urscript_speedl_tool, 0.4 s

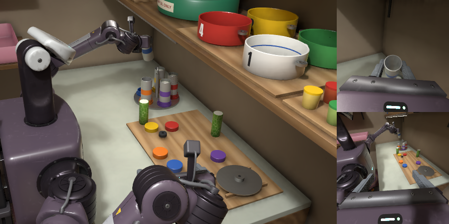R 29 500 621, -21 36 91, 98 0 22, 110. L -73 561 1585, 27 26 93, 96 -10 -26, 47. Base. Camera 827, 3 50 87, 100 -5 0

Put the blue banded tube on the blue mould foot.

speedl(in_tool([0.000, 0.001, 0.000, 0.00, 0.00, 0.00]), a=5) # right
rq_move(0) # right
speedl(in_tool([-0.201, -0.023, 0.056, 0.09, -0.62, 0.14]), a=5) # left
rq_move(173) # left
set_base([0.000, 0.000, 0.000])
